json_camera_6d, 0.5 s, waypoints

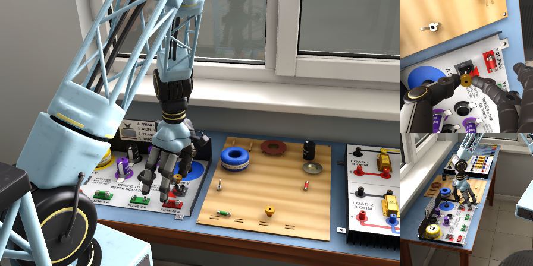R -62 116 1319, 3 87 49, -60 41 -69, 17, tips 0 -22 175, 30 94 176, 0 19 177, -30 98 175. Base. Camera 841, -4 -85 -52
{"arm": {"position": [-0.062, 0.116, 1.319], "rotation": [0.800, 0.274, -0.533, -0.599, 0.407, -0.690], "gripper": 0.017, "thumb": [0.000, -0.022, 0.175], "index": [0.030, 0.094, 0.176], "middle": [0.000, 0.019, 0.177], "ring": [-0.030, 0.098, 0.175]}, "base": [0.000, 0.000, 0.000]}

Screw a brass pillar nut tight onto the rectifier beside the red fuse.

{"arm": {"position": [-0.061, 0.121, 1.322], "rotation": [0.799, 0.283, -0.530, -0.600, 0.402, -0.691], "gripper": 0.002, "thumb": [0.000, -0.004, 0.168], "index": [0.030, 0.094, 0.176], "middle": [0.000, -0.007, 0.165], "ring": [-0.030, 0.098, 0.176]}, "base": [0.000, 0.000, 0.000]}
